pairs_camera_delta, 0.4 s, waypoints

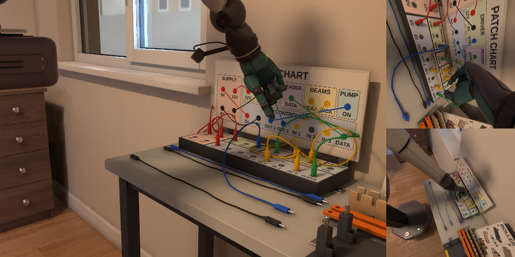R 174 -36 832, 33 92 -21, 41 6 91, 6, tips 15 31 124, 15 63 126, 6 43 74, -10 41 65, -22 40 59. Base. Camera 332, 1 -97 -25

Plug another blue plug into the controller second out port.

position x=-2 y=+88 z=-115 rotation rx=-0.5 ry=+13.7 rz=-8.3 grip=+1 thumb thumb_x=+0 thumb_y=+0 thumb_z=+0 index index_x=+0 index_y=+0 index_z=+0 middle middle_x=+0 middle_y=+1 middle_z=+1 ring ring_x=+0 ring_y=+0 ring_z=+1 little little_x=+1 little_y=-1 little_z=+1 | base forward=+0 left=+0 turn_left=+0.0
